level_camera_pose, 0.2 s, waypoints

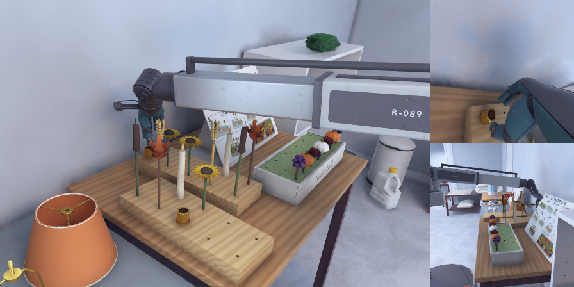R -165 469 1000, 11 99 3, -25 0 97, 43, tips 15 19 122, 24 76 123, 6 76 123, -9 31 79, -18 33 70. Base. Camera 579, 4 42 90, 100 -9 0
R459617500511599503475500597043t500500500i500500500m500500500r500500500l500500500 B500500500

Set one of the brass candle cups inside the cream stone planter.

R459627500511599503475500597036t500506499i500496500m500498500r500500498l501500499
